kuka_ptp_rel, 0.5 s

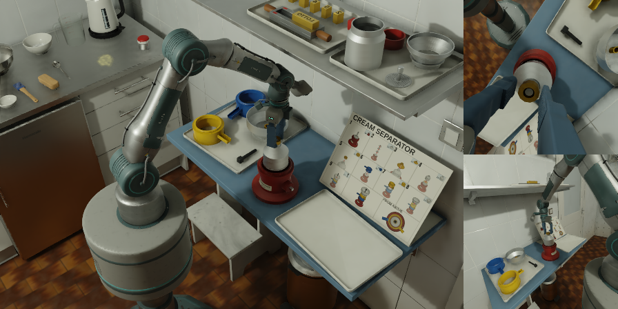R joints -2 26 102 0 51 59, 567 21 240, 0 0 -100, 84 55 1, 43. Torso joints 268. Base. Camera -201 -1200 1449, 32 67 -67, 89 -46 -4

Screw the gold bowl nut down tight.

PTP_REL {A1 -0.98, A2 -2.02, A3 3.27, A4 0.12, A5 -0.74, A6 -61.13}
